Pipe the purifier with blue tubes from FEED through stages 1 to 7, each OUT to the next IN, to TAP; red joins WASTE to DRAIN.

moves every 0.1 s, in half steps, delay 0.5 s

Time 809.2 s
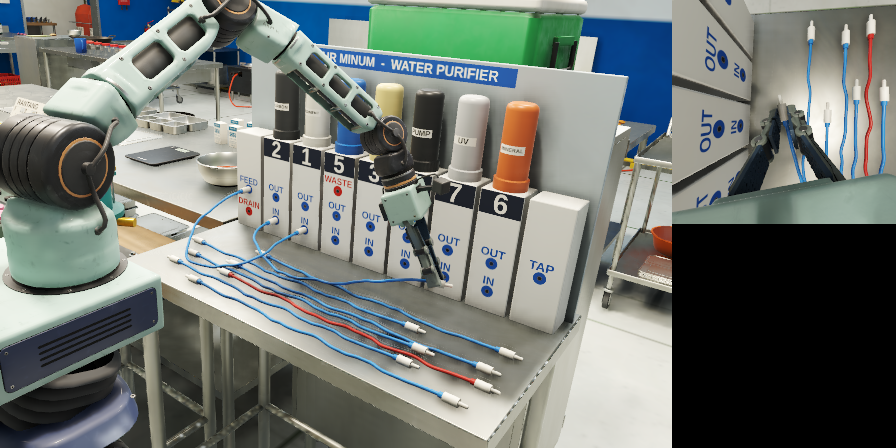C521 R550620499540590486466500406013e454507489

R417474558499462502500
R416486562499462502500
R414494565499464502500
R414498565502464501500
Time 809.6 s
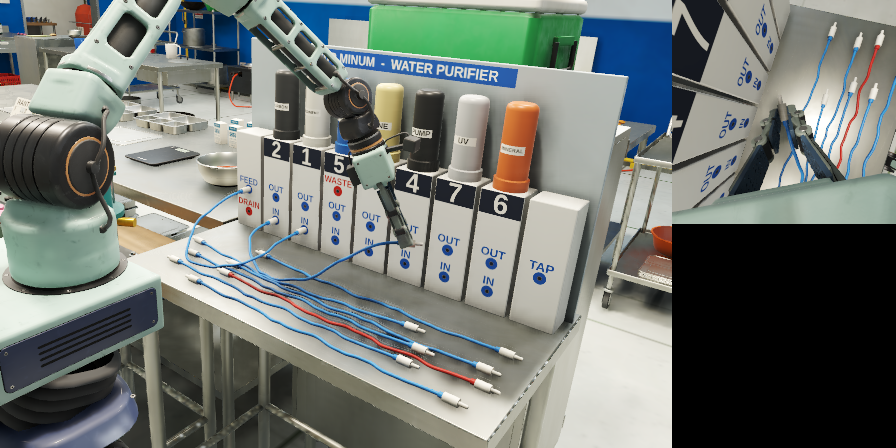C521 R534604508543590497494500400013e441489481

R415502564502464501500
R414500565500462500500
R416502568499462502500
R421502570499464502500
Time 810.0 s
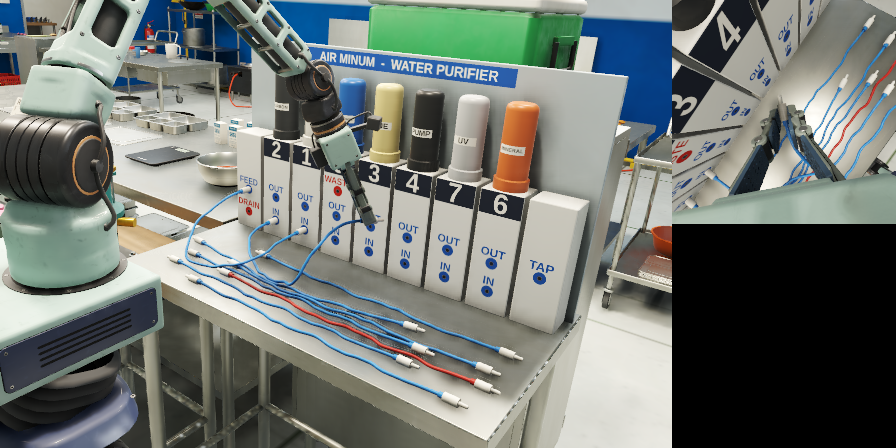C521 R518599519542590508519500402013e432481475

R429506578502464501500
R434508582502464501500
R444514579499464502500
R457518573499468502500
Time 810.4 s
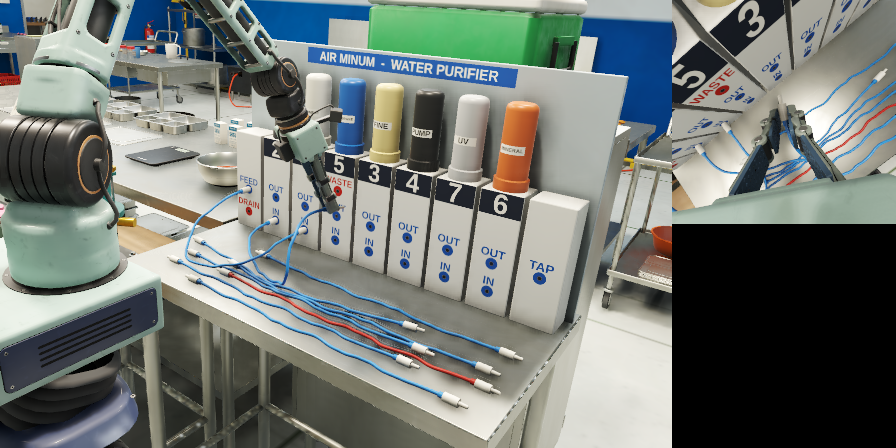C521 R497599535538590520549499413013e426478472

R476530557502480501500
R493536540502492501500
R506540528502496501500
R514538520
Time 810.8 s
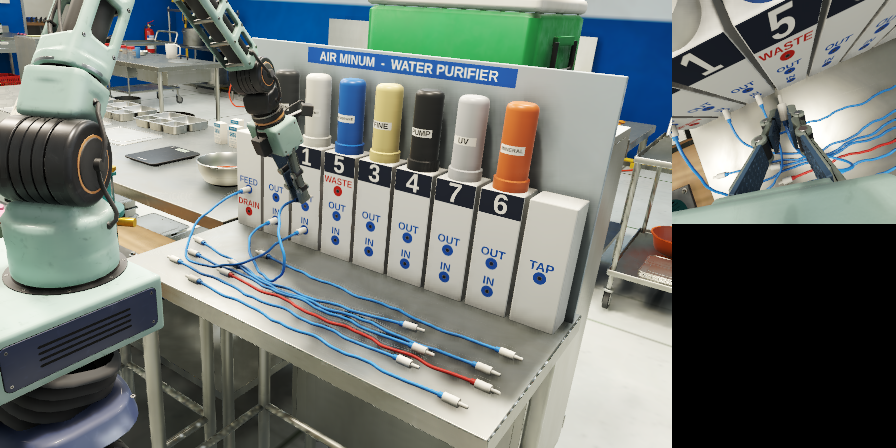C521 R482601551530591530570500429013e424479474

R509524510
R501508503
hold
hold
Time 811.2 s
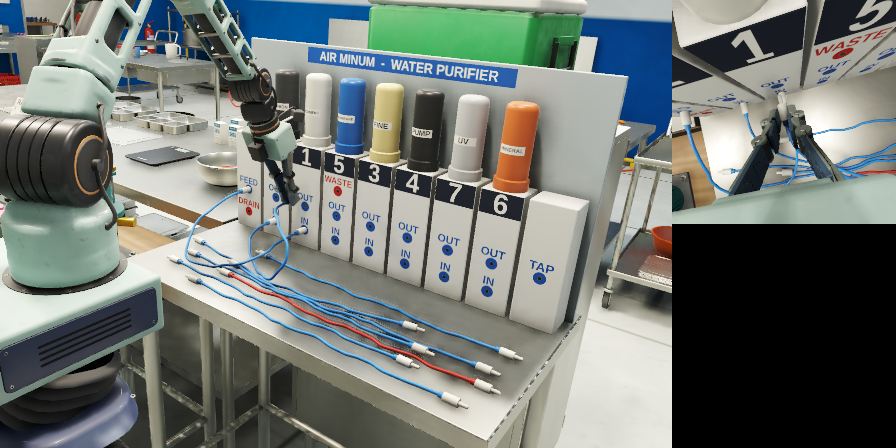C521 R477607563526591533579500439013e428484480

R503504503
R506506507
R507508509
R506506507
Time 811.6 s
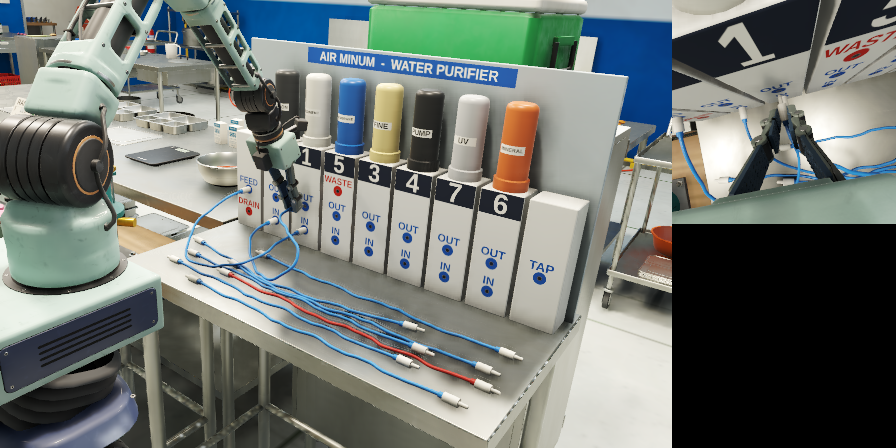C521 R479612565526591534579500439013e430488484

R505504504
R503502503
R504500506
R506498507
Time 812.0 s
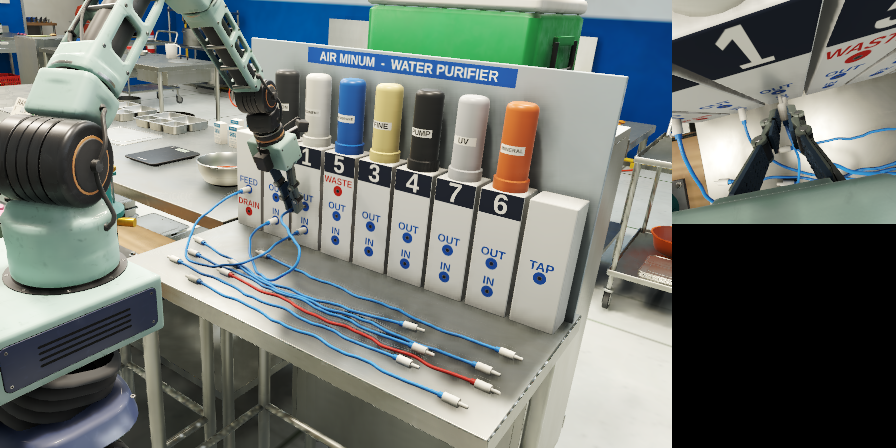C521 R479612566526591534579500439013e431489485

R508498507501500498500
R508498507
R509498510503502499500
R510498513
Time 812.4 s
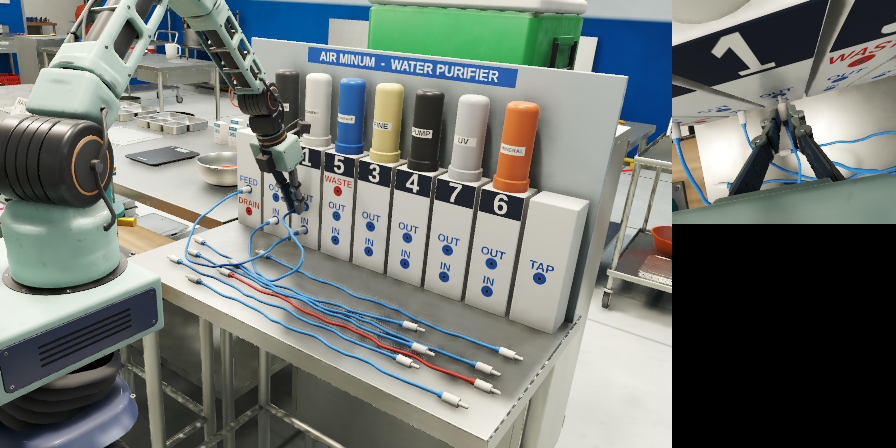C521 R480613567525591534579500439013e432490486

R511498511
hold
hold
R512498513503500497500
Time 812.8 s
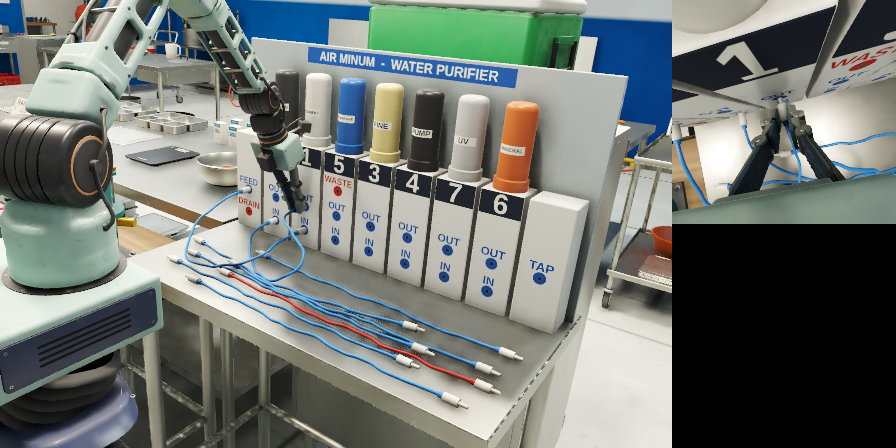C521 R481613567526591533579500439013e432491486

R517496517506500496500
R523494524508502495500
R528492528508502495500
R530490533509502493500
R533490536512502492500
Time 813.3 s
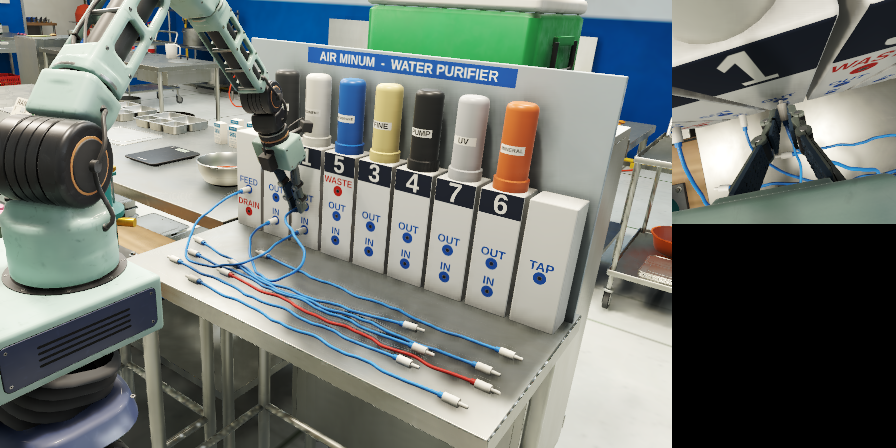C521 R481613568525591533579500439013e433491486

R531488531
R529490531
R523492524507500494500
R515494517503500497500
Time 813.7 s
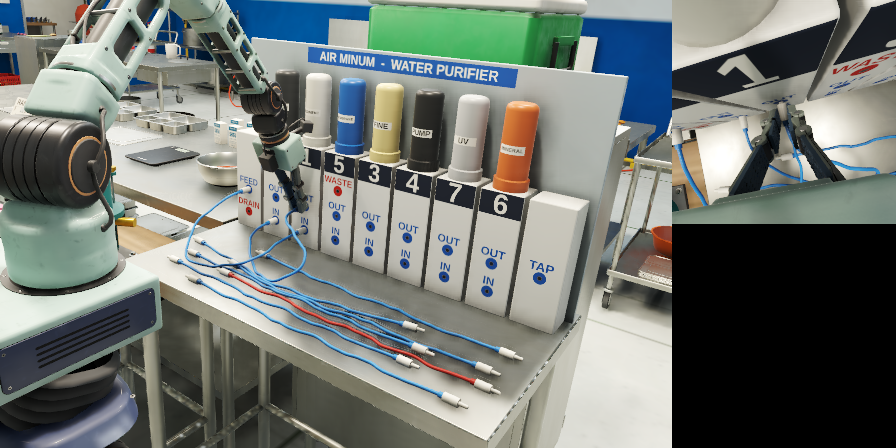C521 R482613569526591534579500439013e433492487

R508498507503500499500
R501500498500500500500
R499500497
hold
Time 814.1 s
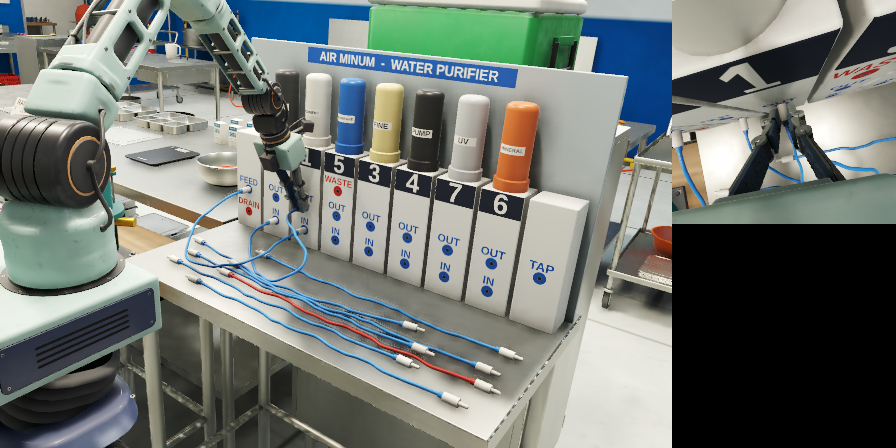C521 R482613569526590534579500439013e433492487

hold
R501500498500502500513
R501496498
R496476494500500500500
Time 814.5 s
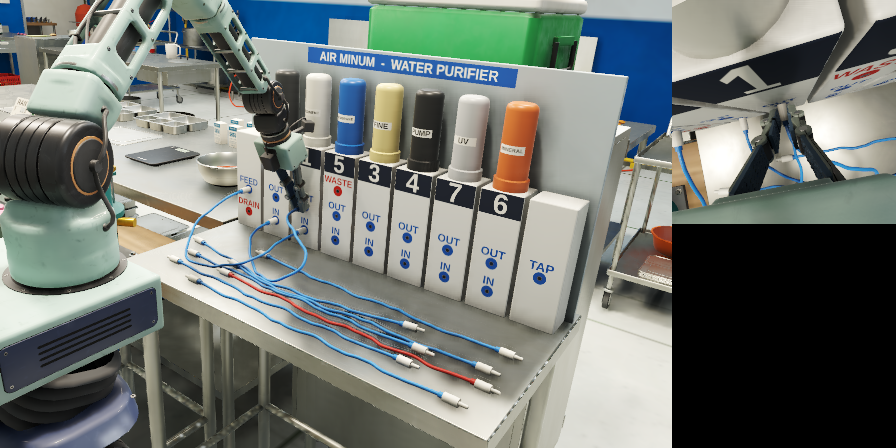C521 R482613569526591534579500439013e433492487

R490454487
R484448481500496500496
R480458479500490500500
R486476482500478500500
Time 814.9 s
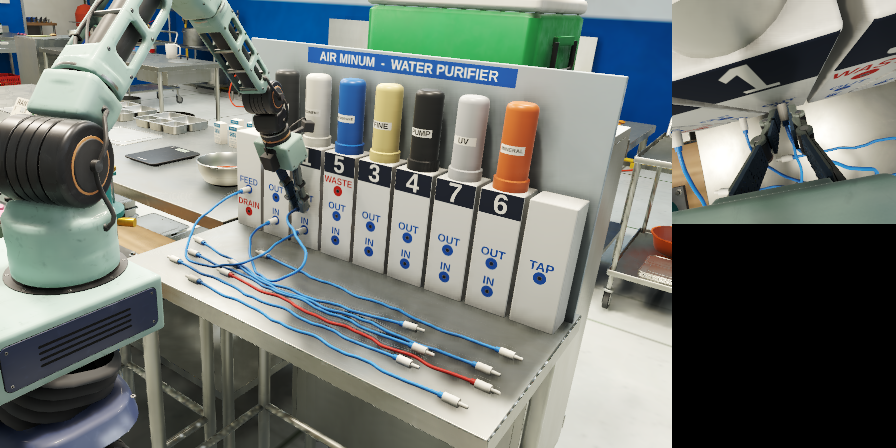C521 R482613569526591534579500439019e433492487

R490488487500466500500
R494494489500462500500
R494496489497462501500
R492496488497462501500
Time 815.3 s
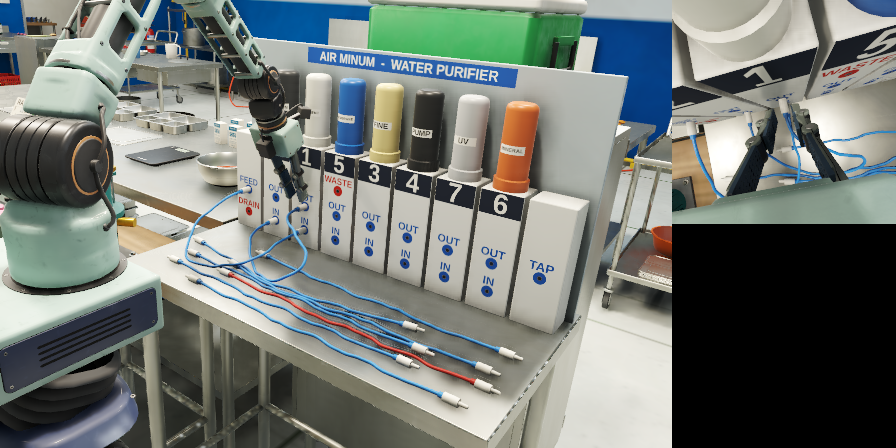C521 R480604566525590534580500441023e431486482

R492498488500462500500
R490500487502462501500
R490500487500462500500
R490502487499462502500
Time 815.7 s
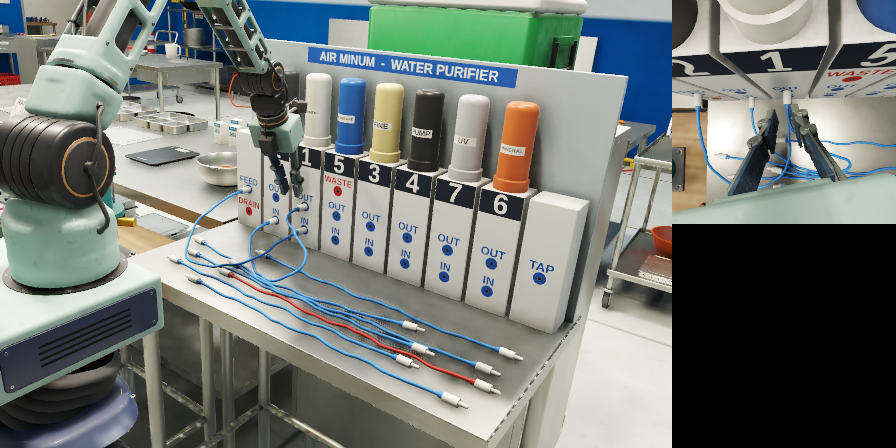C521 R478602563517590539592500462022e438482474

R488502487499460502500
R490502487500462500500
R490502487500462500500
R489502489499462502500
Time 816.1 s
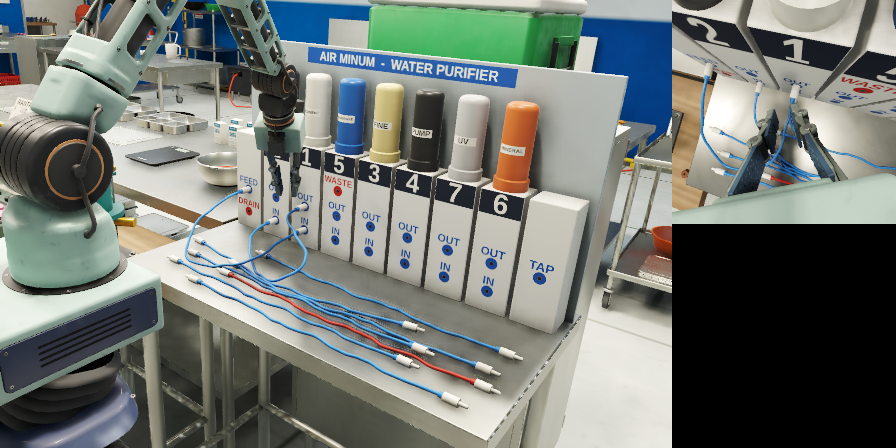C521 R475601561505590542599500489022e448481467

R491504490499460502500
R488504491500460500500
R488504491500462500500
R488506491500462500500
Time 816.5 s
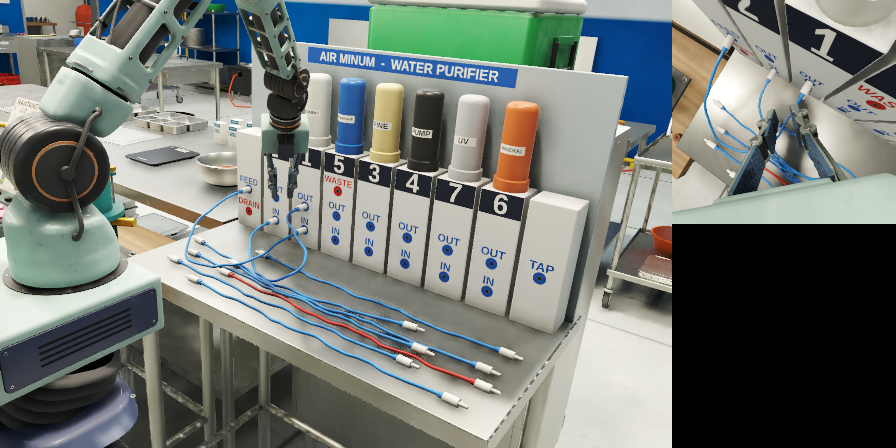C521 R473601558493591542598499517022e458483462

R490508492500462500500e523524502
R490510494499462502500
R489514496499464502500
R491536496500472500500
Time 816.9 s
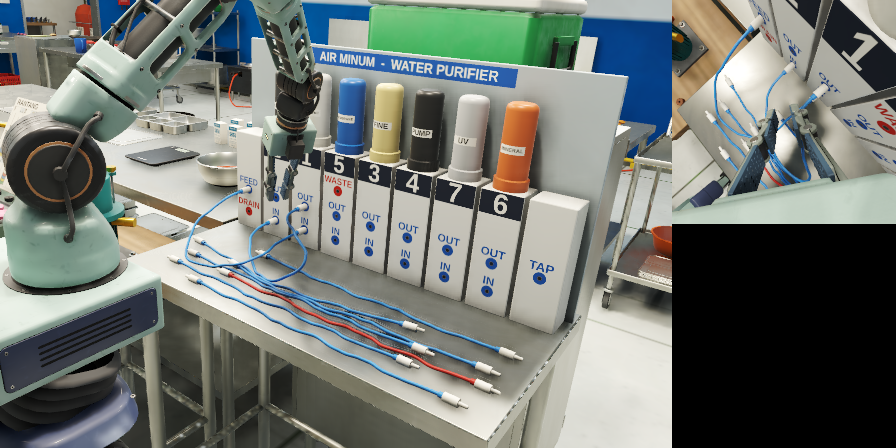C521 R471602556481591538589500546022e467488458

R491562495500482500500
R494582498500492500500
R500588500
R500576500
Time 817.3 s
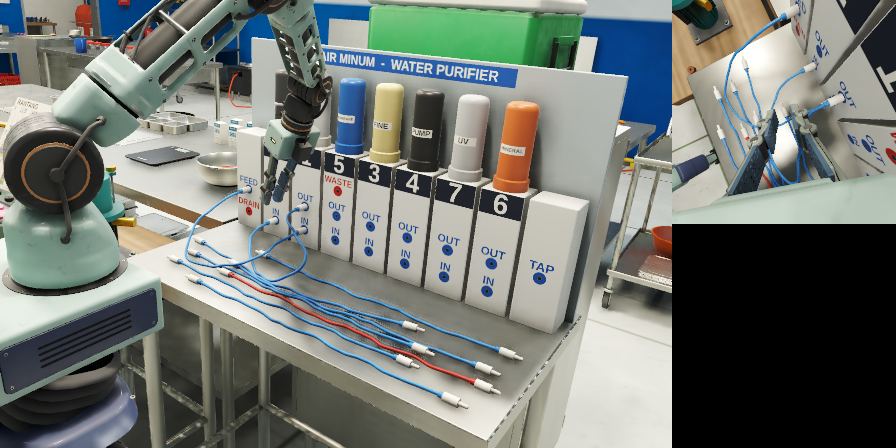C521 R469603554471591531573500569022e472493459

R500558500
R500530500
hold
hold
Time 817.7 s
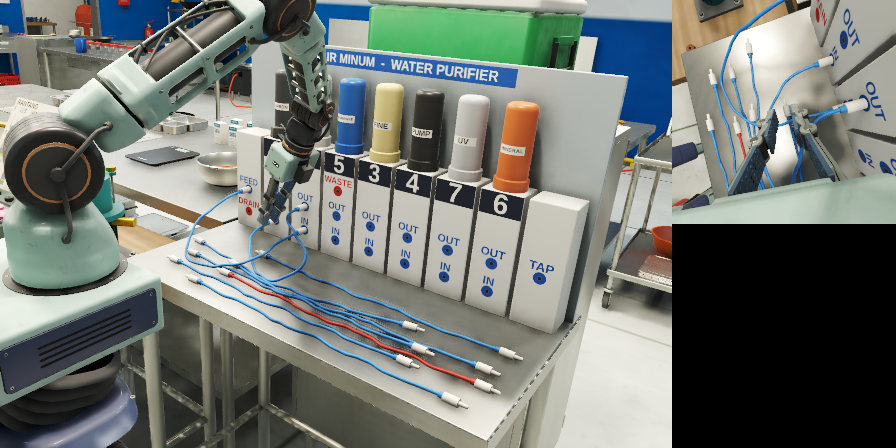C521 R467618553467591527564500577022e477502463

hold
hold
R500518500
R497534501
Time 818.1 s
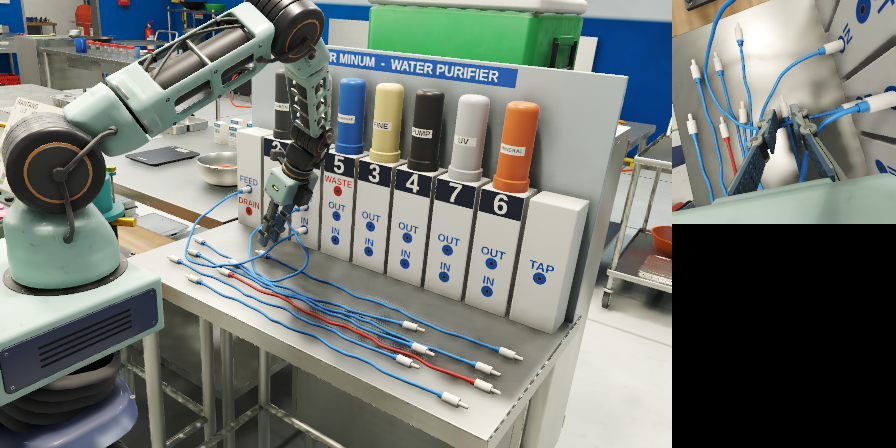C521 R467628554467591527564500577022e480509466

R495536502502500501500
R495530502
R497526503
R497522503
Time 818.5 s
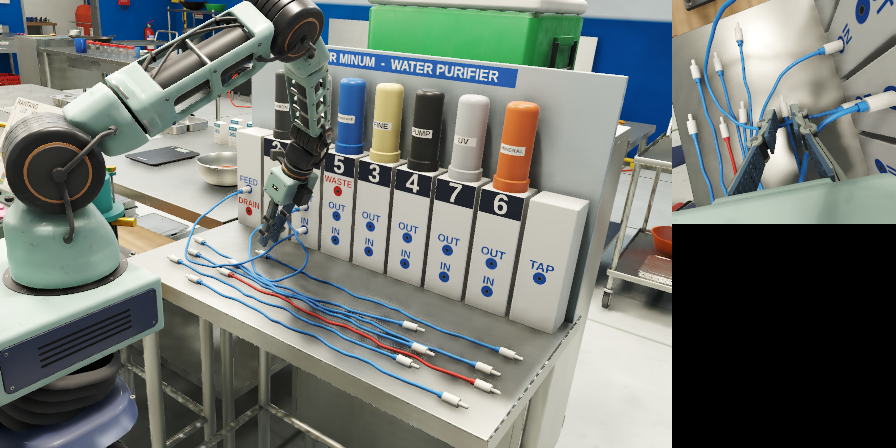C521 R467628553468591527564500577022e480509466

R497514501
R500504500
R500502500499500502478
hold
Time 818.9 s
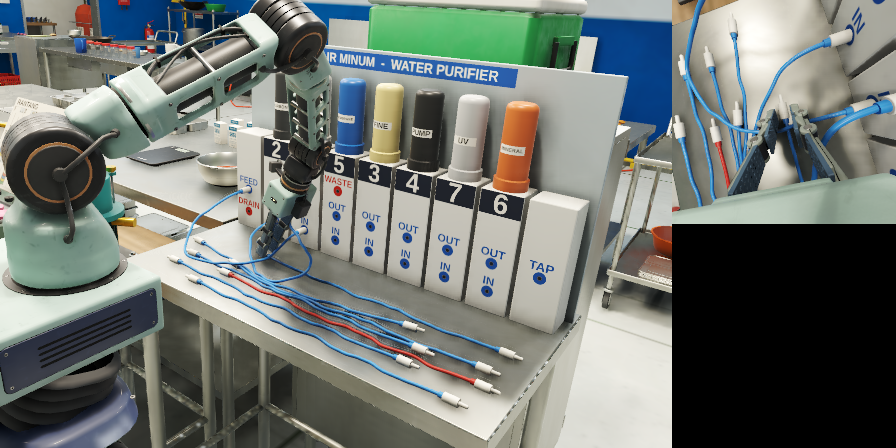C521 R466634554467590528564499577022e482513468

hold
hold
hold
hold
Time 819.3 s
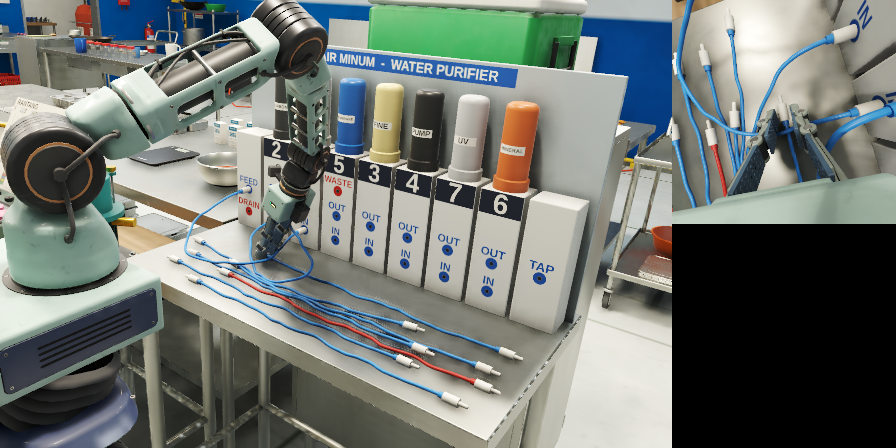C521 R466637554467590528564499577022e482515469

hold
hold
R500490500500512500500
R498476499500524500500
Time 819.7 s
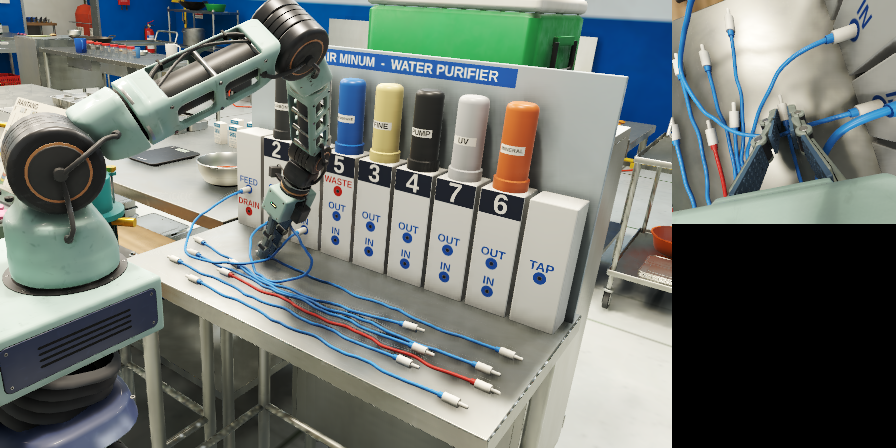C521 R466637554467590528564500577014e482516469

R498462499500530500500
R497458501500536500500
R497458503500538500500
R496456505498538499500
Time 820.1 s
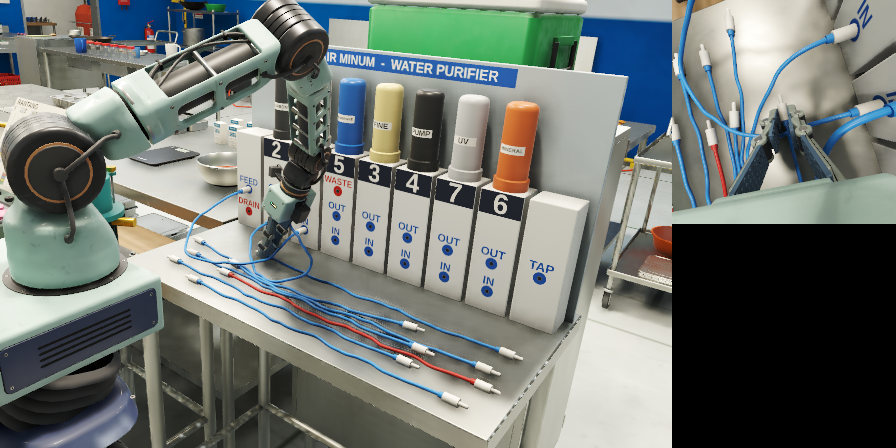C521 R466637554467590528565500576013e482516469

R495456507498538499500
R492456510500538500500
R493458512500538500500
R493458512500538500500
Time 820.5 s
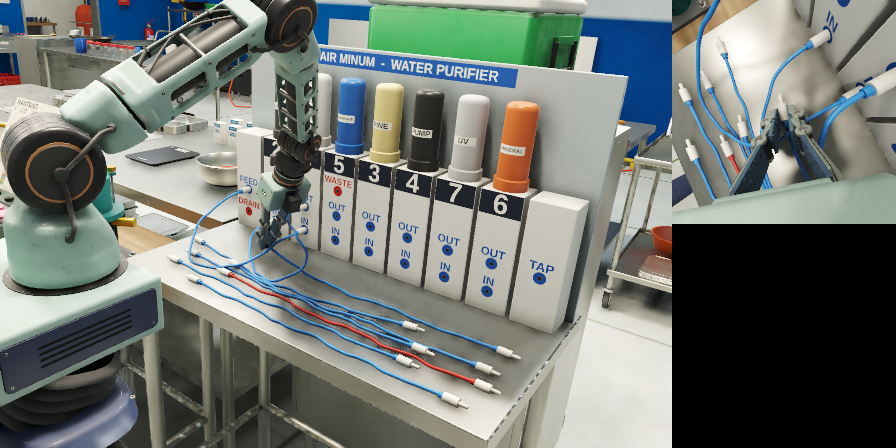C521 R465630554474590534579500561013e478506467

R492458516500538500500
R492460516498538499500
R493460519498538499500
R493458519498538499500
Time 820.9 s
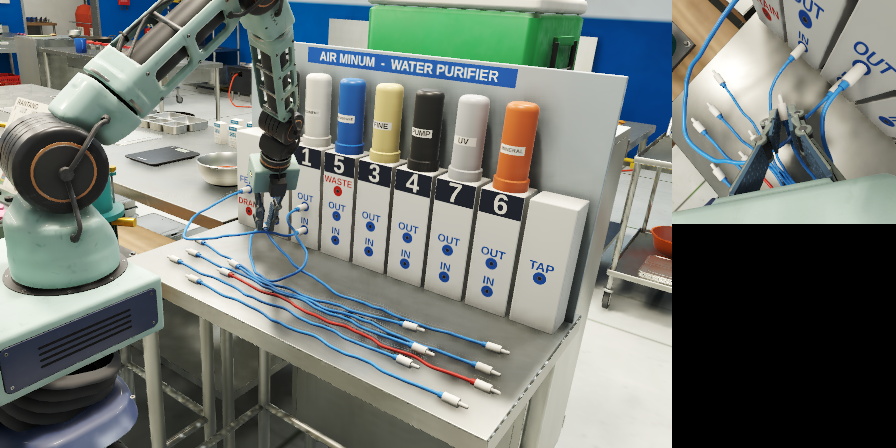C521 R464620556486590541595500533013e467494467

R491458518500540500500
R491462518500540500500
R491470522500538500500
R491478529500538500500
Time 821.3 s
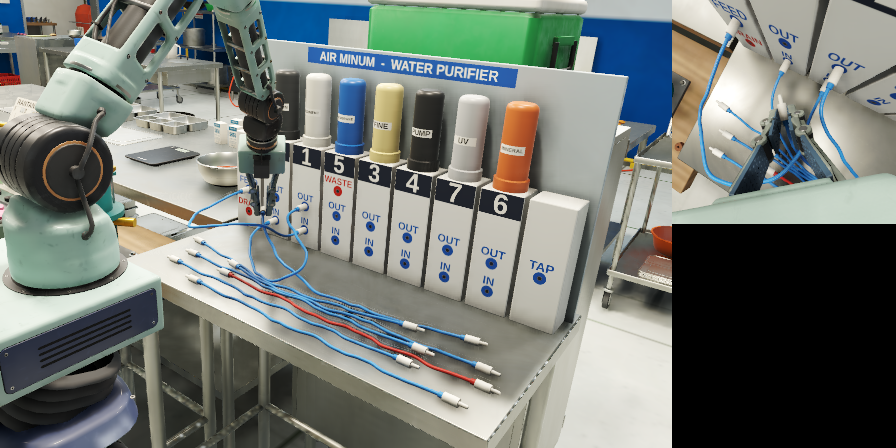C521 R463612559496590543600500508013e452485469

R489490534498540499500
R487498540498540499500
R488506536501536498500
R494514532501532498500
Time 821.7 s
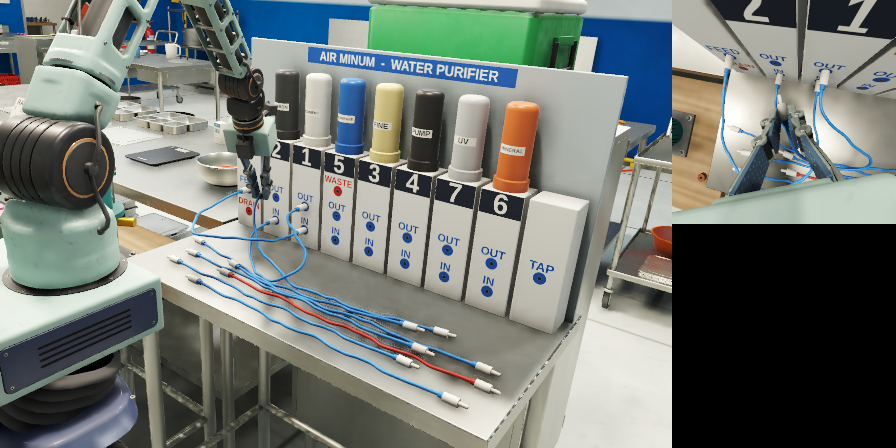C521 R461603563510591541597501475013e435480472

R501524530500520500500
R507536531
R512542524
R512540518
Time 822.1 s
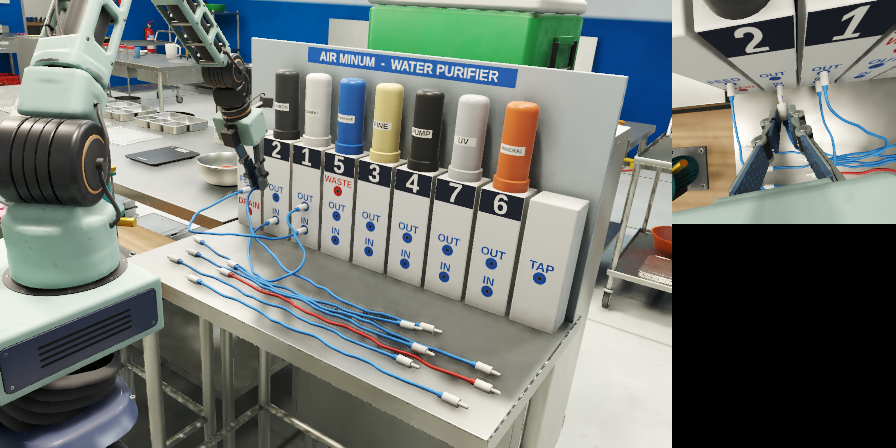C521 R458601571521591536586500449013e419483480

R507522509
R503508503
hold
hold
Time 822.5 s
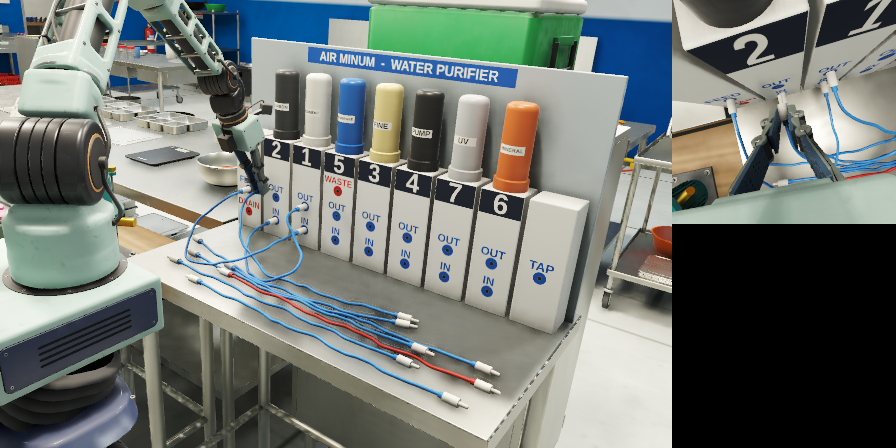C521 R459607577526591533579500439013e413490488

hold
R501502503
R502506505
R504508506
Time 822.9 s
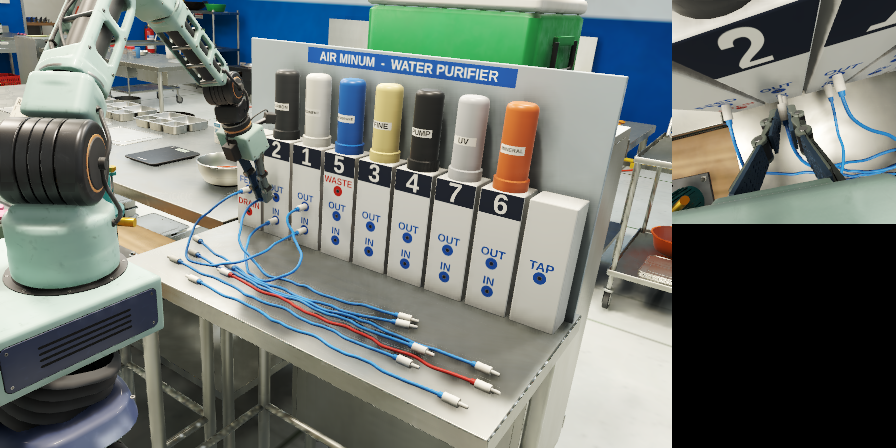C521 R460611579525591533579500439013e415494491

R504506506
R504504506
R504502506
R507500505503500499500
R507498505
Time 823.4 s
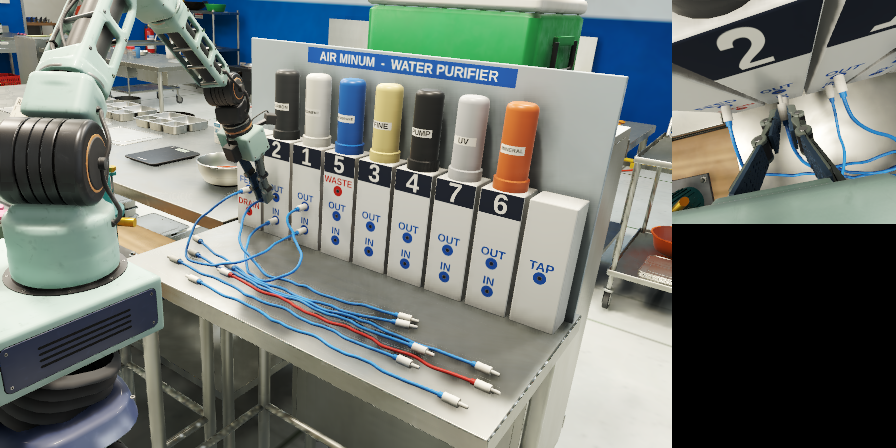C521 R460612580525591533579500439013e415495492

R506498507
R508496507
R509496510
R510496513
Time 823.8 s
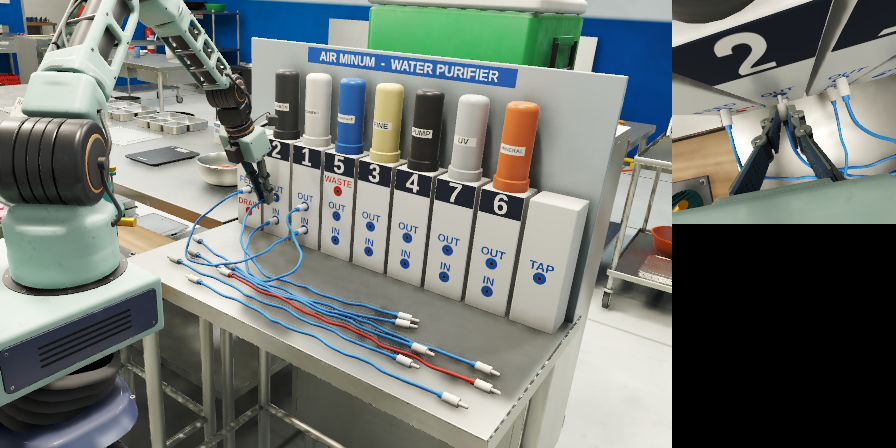C521 R461613581525591533579500439013e416496493

R509496510503500497500
hold
R506496507
hold
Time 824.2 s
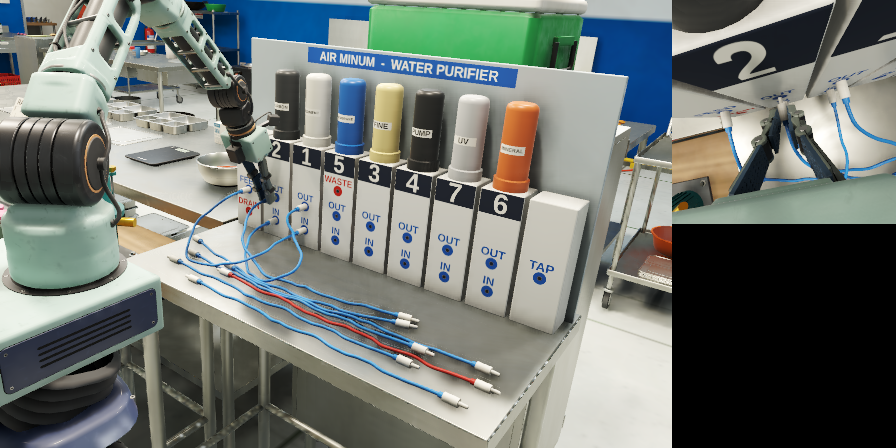C521 R462613582525591533579500439013e416497493

hold
R513496511503500497500
R517494517506502496500
R522492521508502495500
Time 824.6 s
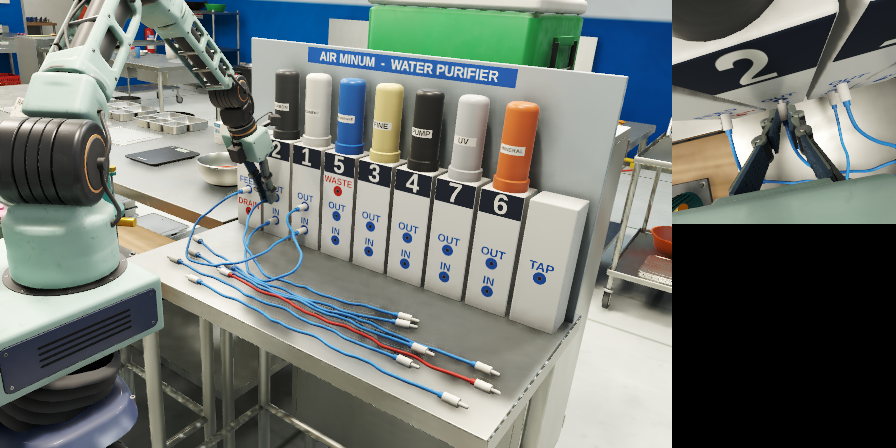C521 R463613582526591533579500439013e417497494

R527490525
R531490529509500493500
R536488533512502492500
R531488529
R530488527
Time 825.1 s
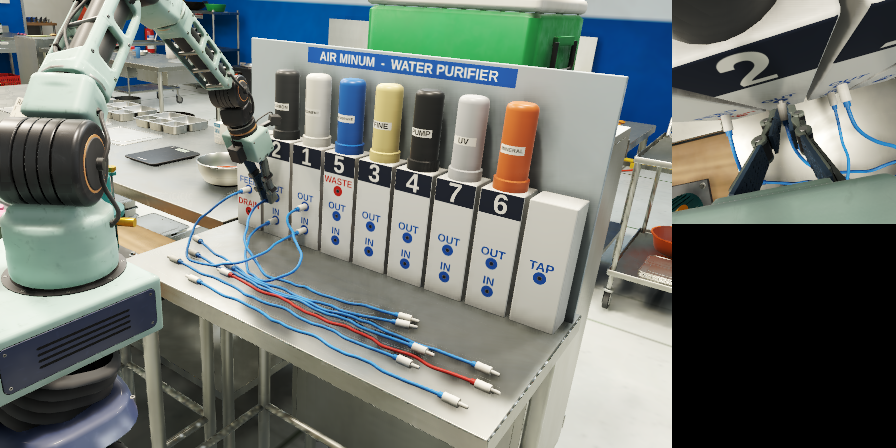C521 R463613583526591534579500439013e417498494

R524490522506500496500
R514492514503500497500
R507494505503500499500
R499496497500500500500
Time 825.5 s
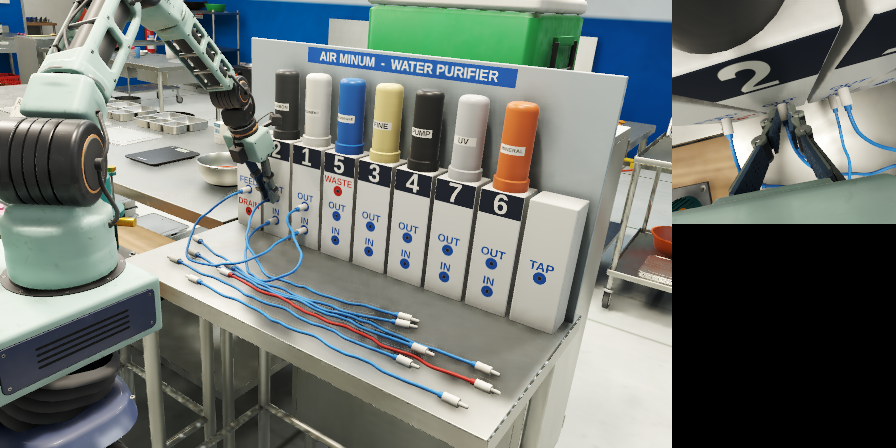C521 R464613584527590534579500439013e417499495

R497498497
hold
hold
R500498500500500500513
